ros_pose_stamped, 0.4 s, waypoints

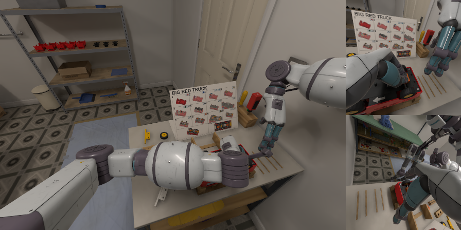R 607 -387 206, 0 0 -100, -93 36 0, 119, tips 18 -19 150, 31 140 150, 6 144 153. L 551 -283 132, 17 -61 -77, -96 -28 1, 0, tips 24 -48 153, 26 -64 155, 9 -55 80. Base. Camera 194 2 662, 76 2 -66, 2 -100 0
right_pose: {position: {x: 0.6069, y: -0.3868, z: 0.2061}, orientation: {x: -0.565, y: 0.825, z: 0.001, w: 0.002}}
right_gripper: {position: 0.1190}
right_thumb: {thumb_x: 0.0177, thumb_y: -0.0190, thumb_z: 0.1495}
right_index: {index_x: 0.0314, index_y: 0.1397, index_z: 0.1495}
right_middle: {middle_x: 0.0059, middle_y: 0.1435, middle_z: 0.1532}
left_pose: {position: {x: 0.5514, y: -0.2833, z: 0.1323}, orientation: {x: 0.753, y: -0.565, z: 0.268, w: 0.206}}
left_gripper: {position: 0.0000}
left_thumb: {thumb_x: 0.0241, thumb_y: -0.0481, thumb_z: 0.1533}
left_index: {index_x: 0.0255, index_y: -0.0636, index_z: 0.1548}
left_middle: {middle_x: 0.0089, middle_y: -0.0549, middle_z: 0.0797}
base: {forward: 0.0000, left: 0.0000, turn_left: 0.000}

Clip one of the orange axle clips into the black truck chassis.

right_pose: {position: {x: 0.6072, y: -0.3869, z: 0.2058}, orientation: {x: -0.565, y: 0.825, z: 0.002, w: 0.002}}
right_thumb: {thumb_x: 0.0178, thumb_y: -0.0189, thumb_z: 0.1500}
right_index: {index_x: 0.0314, index_y: 0.1414, index_z: 0.1493}
right_middle: {middle_x: 0.0058, middle_y: 0.1435, middle_z: 0.1532}
left_pose: {position: {x: 0.5625, y: -0.2791, z: 0.1293}, orientation: {x: 0.754, y: -0.565, z: 0.267, w: 0.203}}
left_thumb: {thumb_x: 0.0228, thumb_y: -0.0582, thumb_z: 0.1504}
left_index: {index_x: 0.0269, index_y: -0.0550, index_z: 0.1519}
left_middle: {middle_x: 0.0089, middle_y: -0.0554, middle_z: 0.0792}
